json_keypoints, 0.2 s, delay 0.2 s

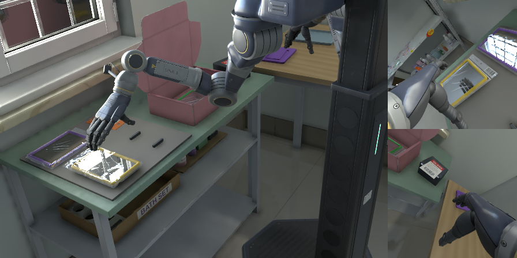R 342 -361 141, 0 0 -100, 100 0 0, 96, tips 15 -12 123, 21 106 124, 4 106 125, -13 107 122, -28 104 102. L 403 496 101, 0 -1 -100, 9 -100 1, 96, tips 15 34 109, 21 -127 109, 4 -128 110, -13 -128 106, -30 -123 86. Base. Camera -588 1017 747, 66 -56 -51, -68 -73 -7
{"right": {"points": [342.2, -361.2, 260.9, 283.9, -361.0, 141.1, 399.9, -361.0, 140.8], "thumb": [14.9, -12.0, 123.1], "index": [21.1, 105.6, 124.2], "middle": [3.9, 106.3, 125.3], "ring": [-12.5, 106.7, 121.6], "little": [-28.2, 104.3, 102.2]}, "left": {"points": [403.3, 496.4, 221.1, 407.9, 437.8, 101.5, 397.6, 553.3, 100.7], "thumb": [15.0, 34.3, 108.6], "index": [21.4, -127.3, 109.3], "middle": [4.1, -128.1, 110.2], "ring": [-12.5, -128.3, 106.2], "little": [-30.1, -123.3, 85.5]}, "base": [0.0, 0.0, 0.000]}

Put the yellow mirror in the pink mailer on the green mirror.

{"right": {"points": [342.1, -360.8, 261.0, 283.9, -360.8, 141.1, 399.9, -360.8, 140.9]}, "left": {"points": [397.4, 538.0, 215.8, 410.3, 481.5, 95.7, 384.7, 594.7, 95.9], "thumb": [15.7, 33.9, 109.1], "index": [21.3, -127.3, 109.2], "middle": [4.1, -128.3, 110.4], "ring": [-12.4, -128.3, 106.2], "little": [-30.1, -122.8, 85.5]}, "base": [-0.1, 0.0, 0.000]}
